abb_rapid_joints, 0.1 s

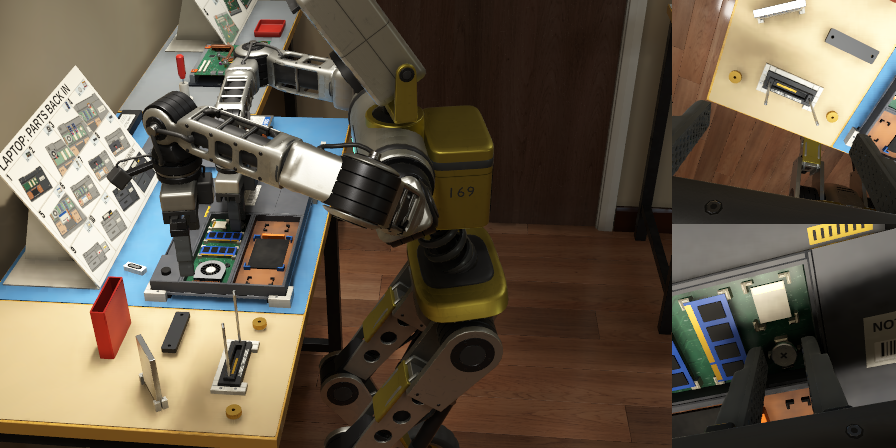R joints 89 39 -89 124 -90 91 -85, 340 -110 44, 0 0 -100, -18 -98 0, 29. L joints -20 129 42 99 129 -97 33, 380 302 270, 0 0 -100, 0 -100 0, 110. Torso joints 347. Base. Camera 206 1460 1054, -3 -83 -55, -100 6 -3
T_ROB_R: MoveAbsJ [89.0,39.3,-88.7,123.8,-90.2,91.0,-85.2], vmax, fine, tool0;
T_ROB_R: g_MoveTo 28.6;
T_ROB_L: MoveAbsJ [-20.4,129.3,41.5,99.4,128.8,-96.8,33.1], vmax, fine, tool0;
T_ROB_L: g_MoveTo 110.0;
Set_torso [347.2];
Set_base [0.0,0.0,0.0];

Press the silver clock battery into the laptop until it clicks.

T_ROB_R: MoveAbsJ [88.9,39.3,-88.7,123.8,-90.3,90.9,-85.2], vmax, fine, tool0;
T_ROB_R: g_MoveTo 33.4;
Set_base [-0.1,0.0,0.0];
